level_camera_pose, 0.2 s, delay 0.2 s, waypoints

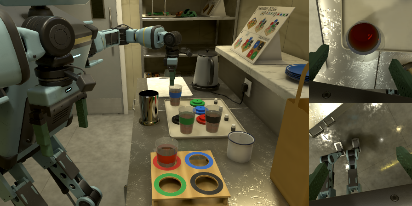R -194 262 440, 0 100 0, -32 0 -95, 110. L 88 374 1167, 1 100 -1, -15 -1 -99, 98. Base. Camera 517, -1 40 92, 100 1 0
R452566360500600500468500405110 L522593542501600499485499401098 B500500500

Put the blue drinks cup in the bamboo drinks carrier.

L523595541
